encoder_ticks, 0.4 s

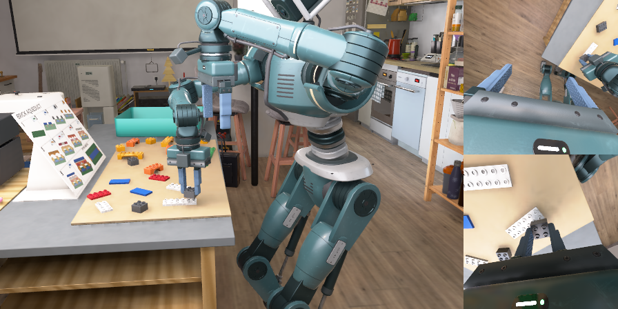R joints 75 7 -89 89 -105 87 29, 412 49 57, 0 2 -100, -79 61 1, 31. L joints 114 60 -90 110 -72 104 -128, 402 273 303, 1 -1 -100, 0 -100 1, 110. Torso joints 386. Base. Camera 671 1127 487, -32 -90 -29, -94 34 -2
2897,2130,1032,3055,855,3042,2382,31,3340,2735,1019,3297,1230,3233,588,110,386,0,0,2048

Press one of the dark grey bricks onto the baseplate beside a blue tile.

2902,2341,1034,3283,866,3051,2356,1,3340,2735,1019,3297,1230,3233,589,110,386,0,0,2048
